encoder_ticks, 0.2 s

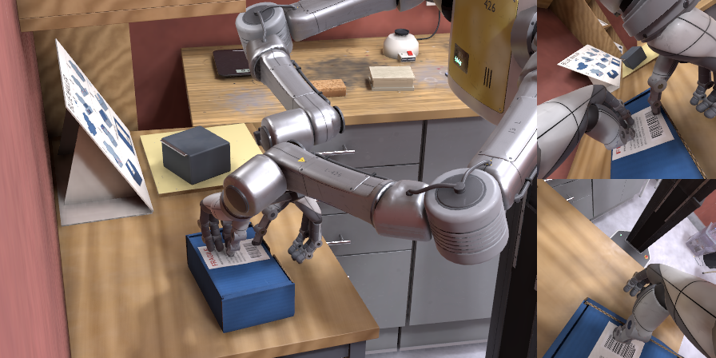R joints 72 22 -84 104 77 -80 -88, 528 50 56, 51 4 -86, -86 -5 -51, 70, tips 12 9 134, 25 95 135, 6 95 135, -11 96 131. L joints 54 47 -63 102 82 -44 -21, 627 78 86, 3 -11 -99, -23 97 -12, 5, tips 17 -42 133, 25 -63 135, 6 -64 135, -11 -64 131. Torso joints 863. Base. Camera 896 1332 911, -23 -85 -47, -96 27 -1
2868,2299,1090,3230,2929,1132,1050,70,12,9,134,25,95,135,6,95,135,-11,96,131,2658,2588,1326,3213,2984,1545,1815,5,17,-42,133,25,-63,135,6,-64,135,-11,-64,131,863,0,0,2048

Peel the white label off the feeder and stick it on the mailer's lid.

2863,2321,1093,3237,2943,1131,1036,55,14,24,134,25,95,135,6,96,135,-11,95,131,2667,2580,1318,3203,2994,1529,1796,16,16,-33,134,25,-66,135,6,-65,135,-11,-66,131,863,0,0,2048
